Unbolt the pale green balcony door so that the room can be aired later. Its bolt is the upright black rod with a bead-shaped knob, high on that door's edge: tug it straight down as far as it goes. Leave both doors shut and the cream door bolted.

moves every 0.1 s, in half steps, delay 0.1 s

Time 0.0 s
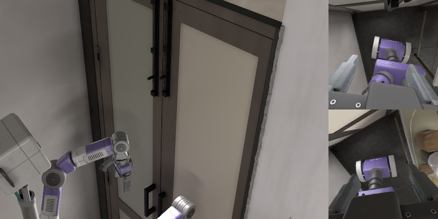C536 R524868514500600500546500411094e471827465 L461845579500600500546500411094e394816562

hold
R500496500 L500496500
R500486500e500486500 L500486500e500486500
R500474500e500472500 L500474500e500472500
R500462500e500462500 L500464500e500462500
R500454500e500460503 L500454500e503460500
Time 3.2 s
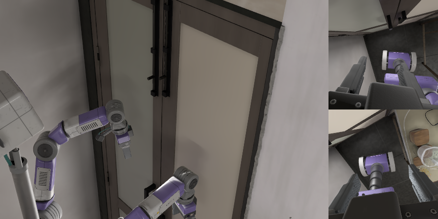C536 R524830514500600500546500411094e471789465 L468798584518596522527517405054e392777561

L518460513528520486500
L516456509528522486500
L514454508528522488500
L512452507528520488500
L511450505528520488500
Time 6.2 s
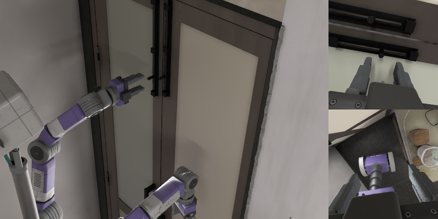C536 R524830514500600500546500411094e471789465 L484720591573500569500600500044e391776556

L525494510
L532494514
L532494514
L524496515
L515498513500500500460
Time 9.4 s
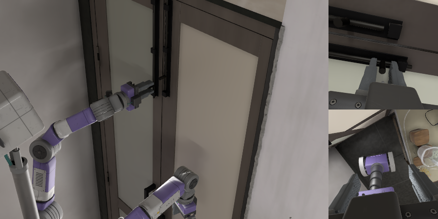C536 R524830514500600500546500411094e471789465 L492729596573500568500600500025e392776558

L491500489
L480500480
L466498468
L457498461500500500540
L451500455502500501540
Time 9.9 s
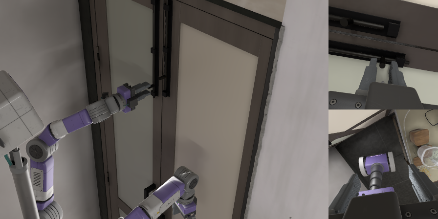C536 R524830514500600500546500411094e471789465 L486728590573500568500600500025e385776559

L451500452500500500540
L458500459500498500540
L466500468500498500540
L478500479500500500540
L488502489499500502534
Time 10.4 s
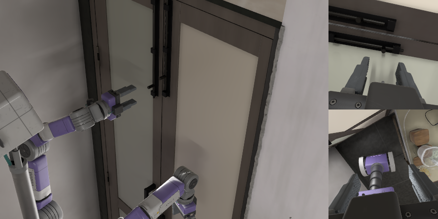C536 R524830514500600500546500411094e471789465 L475728580573499569501600500067e378776560

L496502495
L500500497
hold
hold
hold
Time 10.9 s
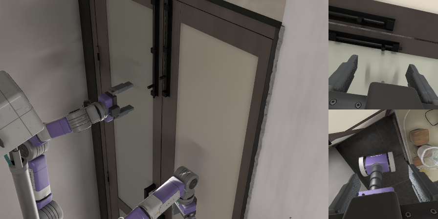C536 R524830514500600500546500411094e471789465 L474728579573500569500600500094e378776560

hold
hold
hold
hold
hold
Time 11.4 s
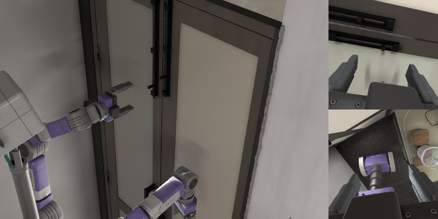C536 R524830514500600500546500411094e471789465 L474728579573500569500600500094e378776560

done
